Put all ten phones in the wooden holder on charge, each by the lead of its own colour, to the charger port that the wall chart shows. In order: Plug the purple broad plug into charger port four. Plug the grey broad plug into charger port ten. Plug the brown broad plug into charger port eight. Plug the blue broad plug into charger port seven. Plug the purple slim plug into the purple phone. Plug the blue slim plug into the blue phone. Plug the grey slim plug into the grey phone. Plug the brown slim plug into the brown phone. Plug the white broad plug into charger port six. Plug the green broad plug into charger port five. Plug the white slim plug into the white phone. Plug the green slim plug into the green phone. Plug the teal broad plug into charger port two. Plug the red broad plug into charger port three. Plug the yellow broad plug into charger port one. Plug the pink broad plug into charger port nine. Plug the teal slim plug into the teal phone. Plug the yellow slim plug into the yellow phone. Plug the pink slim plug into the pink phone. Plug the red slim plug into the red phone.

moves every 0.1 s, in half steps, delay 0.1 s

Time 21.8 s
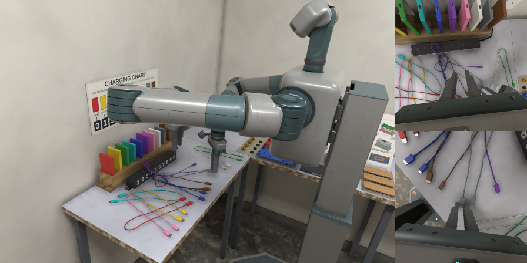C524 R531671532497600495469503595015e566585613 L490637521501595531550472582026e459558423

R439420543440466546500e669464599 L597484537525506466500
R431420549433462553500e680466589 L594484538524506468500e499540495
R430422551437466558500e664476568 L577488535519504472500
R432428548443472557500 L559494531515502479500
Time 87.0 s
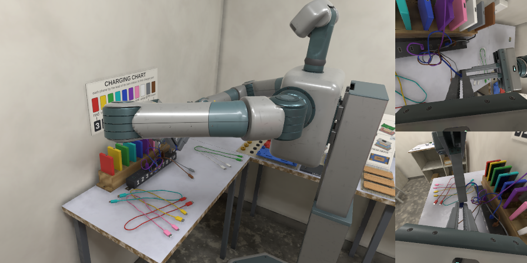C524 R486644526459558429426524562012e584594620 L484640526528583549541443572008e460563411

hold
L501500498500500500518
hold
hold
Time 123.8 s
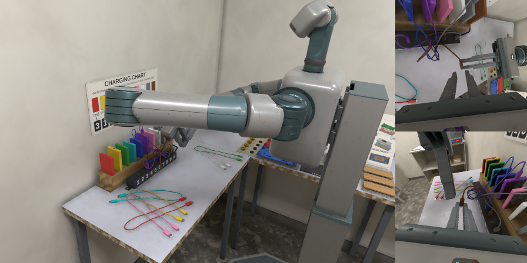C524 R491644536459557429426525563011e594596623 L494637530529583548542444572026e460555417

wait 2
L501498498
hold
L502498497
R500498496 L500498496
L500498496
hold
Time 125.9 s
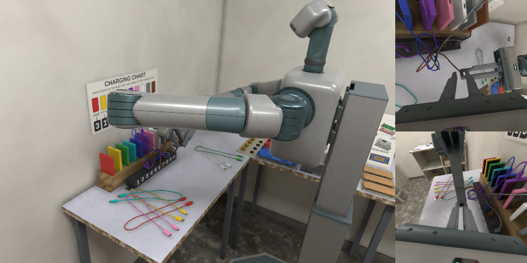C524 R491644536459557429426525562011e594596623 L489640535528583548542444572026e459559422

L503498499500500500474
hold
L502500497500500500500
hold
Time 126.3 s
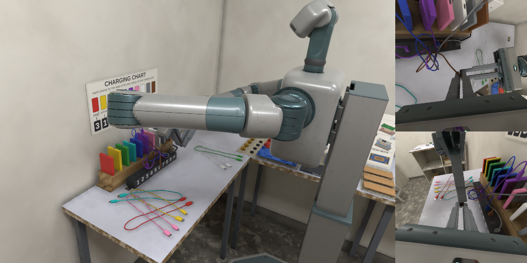C524 R491644536459557429426525562012e594596623 L489640535528583548542444572007e459559422

hold
hold
R501496498499500502518
hold
hold
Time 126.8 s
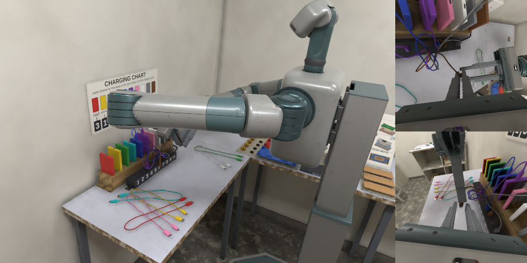C524 R491644536459557429426525562030e594595623 L489641535529583548542444572007e459559422

hold
R507496504
R517490518501502498500
R533488531502506492500 L500496504499500502500
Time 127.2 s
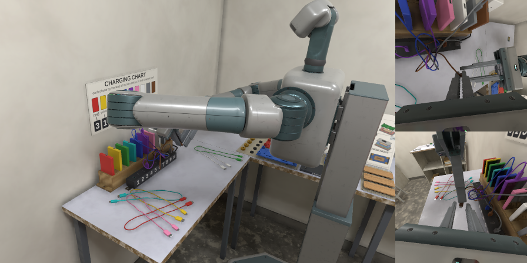C524 R491644536459557429426525562029e594596623 L489641535529583548541444571007e459559422

R551488543502514480500 L499492513498498508500
R569498541506524464500e536436529 L496484537494496517500e503456560
R580512527506538448500e521422527 L492474568488492532500
R585524514508548437500 L484462596484490546500
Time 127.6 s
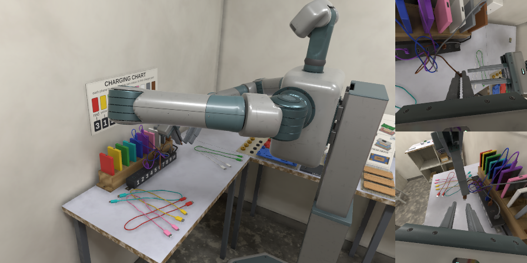C524 R501643543461565435438534571029e601587628 L488639540522586547544449574007e460554429

R585532507511556432500 L479454616480488556500
R585534502513560431500 L475446630479486562500
R585534502517566433500 L476440637479486567500
R586536500518570436500 L470440639479486567500
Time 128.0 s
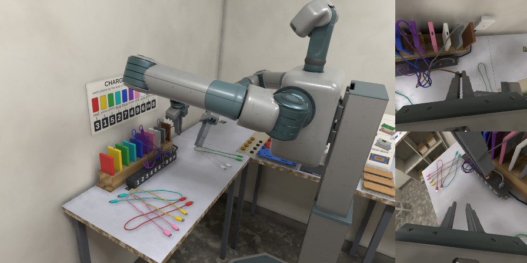C524 R514649544469581450478545587029e600578630 L485632559492593536551473581007e468538459

R587536499520574440500 L459446634482486561500
R589534500523578442500 L442460624485488552500
R589534500528582447500 L424482603490492536500
R589534500532584451513e433508476 L415502579494496522500
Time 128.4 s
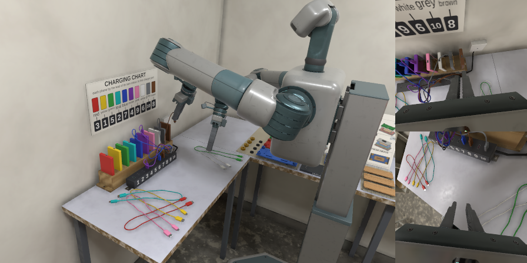C524 R526654544480592468522537590029e596578629 L478626578465590526551495586007e480532481

R590532498533584457500e429512471 L426514553498498511500
R587532499534580462500 L445518533
R581536497529568471500 L469514516
R568542496524552479500
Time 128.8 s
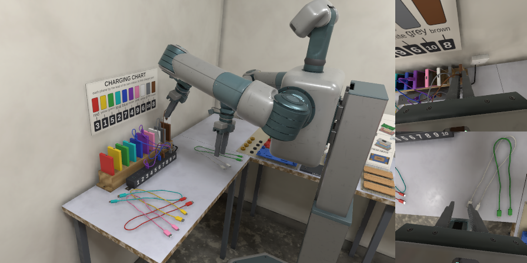C524 R540660544493599490566512574042e586580625 L467628587459588524550500587007e486538491

R548546498516532489500
R530542497509518493500
R514530497
R505518496
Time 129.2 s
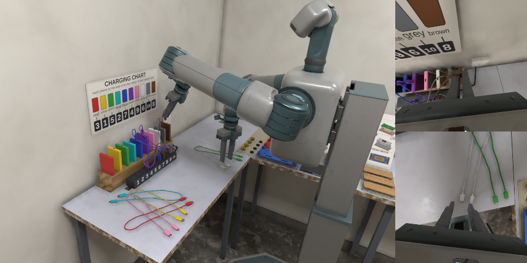C524 R548667544499600499579501561042e581586621 L466629588459588524550500587007e486539492

hold
hold
hold
L502500497
L499510497
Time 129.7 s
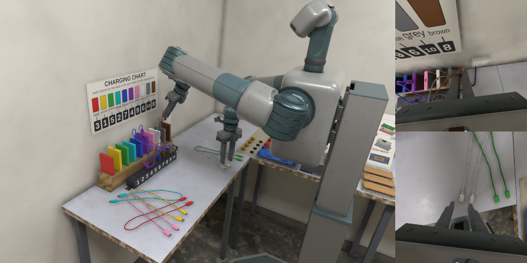C524 R548668544499600500579501561042e581588621 L466629588459588524550500587007e486539492

R501498498 L498520496e504514509
L498522496
L499516497
L504508498
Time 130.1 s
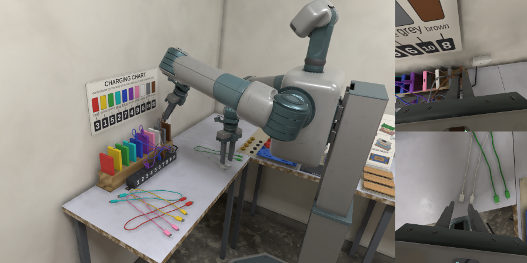C524 R548668544499600500579501561042e581588621 L465632588459588524550500587007e487540492

hold
L506504494
L505504491
L505504491498500496500
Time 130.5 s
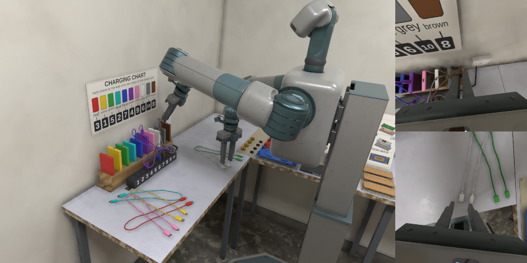C524 R548668544499600500579501561042e581588621 L466632588458587525550499587007e487541493

L506504494495500490500
L502506497488500481500
L498506499483500474500
L497508501484500472500
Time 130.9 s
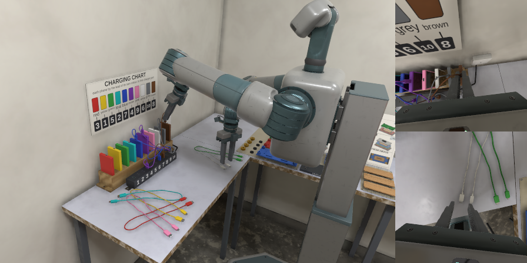C524 R548668544499600500579501561042e581588621 L466632588463590522550500587007e487541493

L497510501488500477500
L498508499492500486500
hold
hold
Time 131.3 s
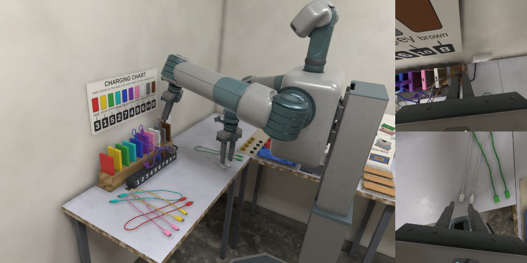C524 R548668544499600500579501561042e581588621 L465632588473595516549500587007e488546495

hold
hold
L500514496
L500520496
L500526496
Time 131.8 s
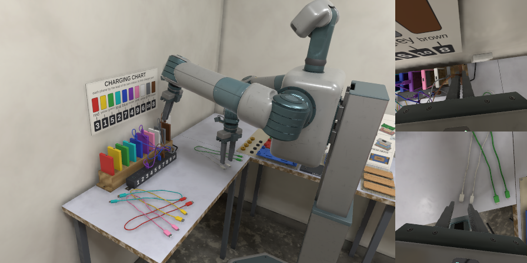C524 R548668544499600500579501561042e581588621 L465633588474595515549500587007e488547495

L500528496
hold
hold
L502512497
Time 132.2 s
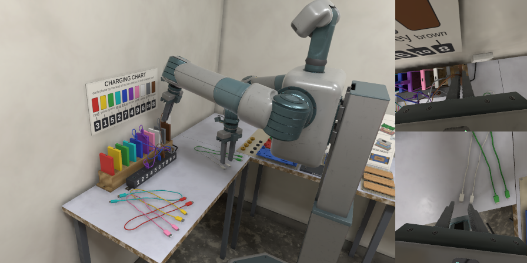C524 R548668544499600500579501561042e582588621 L465634588473595516549500587007e488548496

L502504497
L502502497
hold
hold
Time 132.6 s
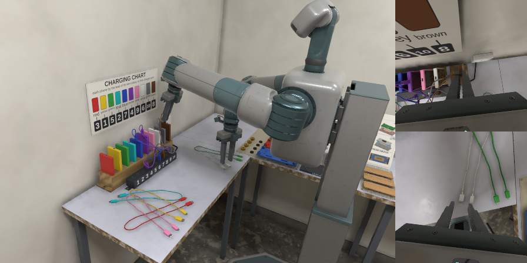C524 R548668544499600500579501561042e582588621 L465634588474595515549500587007e488548496

L500502496
hold
hold
R501508498500498500485 L500502496501500498511
R501520498 L502500497
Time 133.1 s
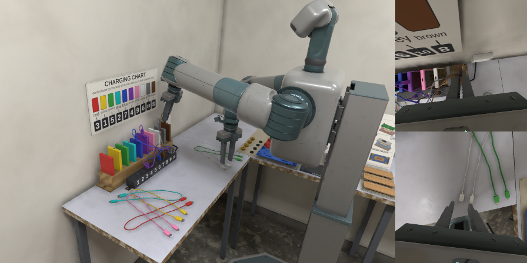C524 R548668544499600500579501561042e581588621 L465634588474595515549500587007e488548495

R499538497501498498500e499518495 L503492495
R499550497e497524489 L509474493500500500500
R499550497 L517450487
R501542498 L530434478500500500508
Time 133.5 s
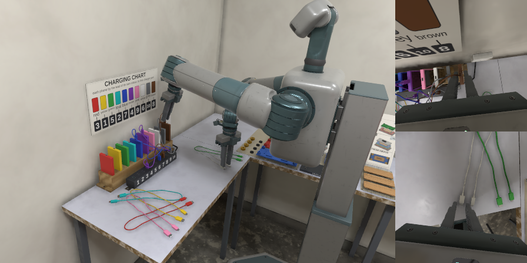C524 R548674544500600500579500562027e581590620 L466632588474595515549499587018e488547495

R499526497 L554430465
R502516497 L577438450
L589458437502502497500
R501502498500500500473 L590478428505502491500
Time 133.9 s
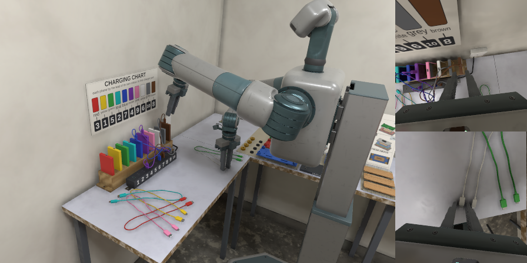C524 R548679544500600500579500562027e582593619 L474622583474595516550499587026e486538491

L578498425507502485500e462472435
R499496497 L563510426510502480500
R499486497 L551518428511504478500
R499472497500498500500 L545522429512504477500
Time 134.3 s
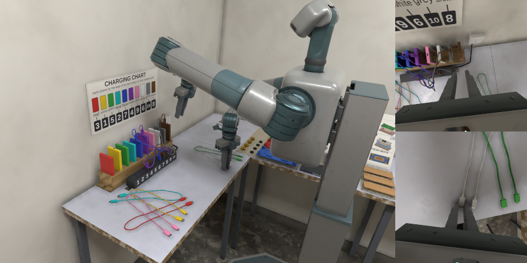C524 R548679544500600500579500562015e582594619 L486622572481596520550492586026e481531481

R494452499498492503500 L543522428514504476500
R487438499493482508500 L543522428514504476500
R471434499485464514500e528444531 L543520428514504476500
R454438498476446521500e546440537 L542518430513504478500
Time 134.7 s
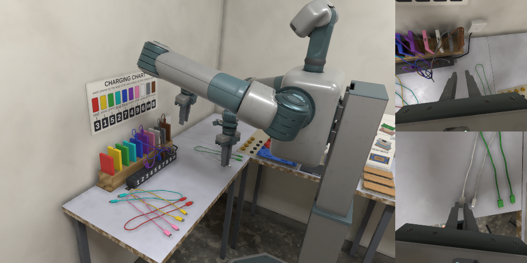C524 R545671544497600496573505568015e583588621 L493626560495596529550478583026e471534464

R442448500469430528500e564442541 L542518430513504478500
R432452501467422536500 L542520430513504478500
R426454502469418544500 L544520431514504476500
R426454502470418550500 L542518430514504476500e470542410
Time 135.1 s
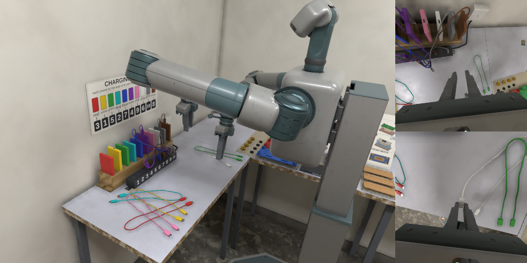C524 R537664544488597479544524586015e590581626 L499629551505593535549467581026e466538454

R426454502474422555500 L541518431513504478500
R431456503475426557500 L540516433512504479500
R433456502478432559500 L538516437512504479500
R437458504482436561500 L536516440512504479500
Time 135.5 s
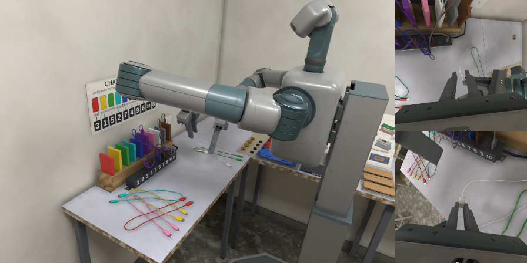C524 R525656545474585455490544589015e603577630 L506632539518589543546454576026e461546436

R437456504485440563500e538528502 L532516447511502481500
R437456504488444567500e537548497 L527518455509502485500
R438458502489446568500e534572490 L519522469508502486500
R441466497490452567500e521578485 L507528492
